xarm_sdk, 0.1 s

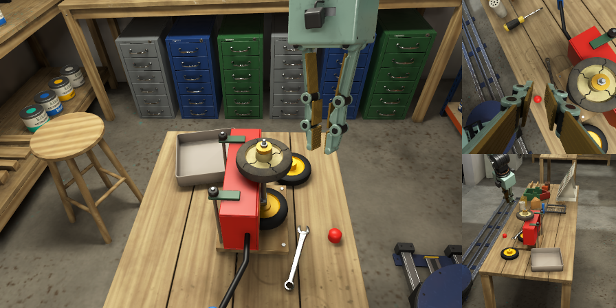R 661 -32 1059, 0 41 -91, 79 -55 -25, 23. Base. Camera 764 428 1453, 11 -72 -69, -99 -9 -7
arm.set_servo_cartesian([661.4, -32.3, 1058.9, -164.8, -18.7, 50.2])
arm.set_gripper_position(111)
base.move(0.0, 0.0, 0.0)

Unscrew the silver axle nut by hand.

arm.set_servo_cartesian([692.5, -39.5, 1074.7, -169.9, -11.1, 49.2])
base.move(0.0, 0.2, 0.0)
